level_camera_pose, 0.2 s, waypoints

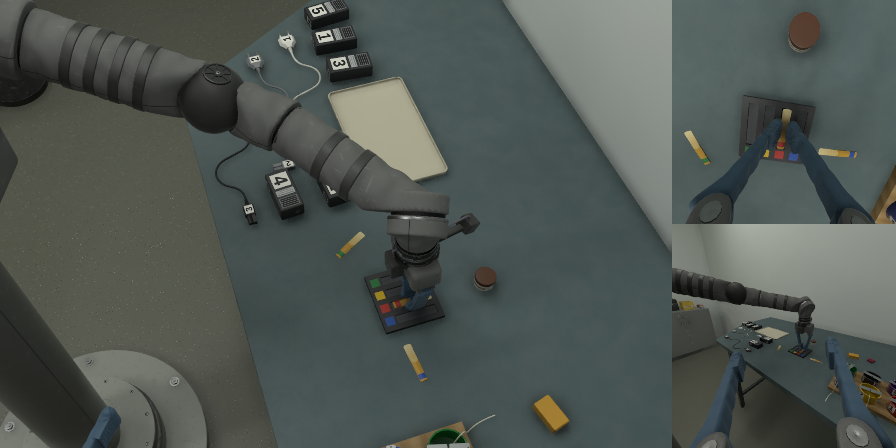R -207 846 253, 53 7 85, 84 -17 -51, 124. L 131 1090 577, 6 100 2, 31 0 -95, 6. Camera 1113, 0 83 55, 100 0 0
R448712313553507585584483449124 L533773394506600502531500405006

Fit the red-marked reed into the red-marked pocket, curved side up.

L533773394507600501531499405012
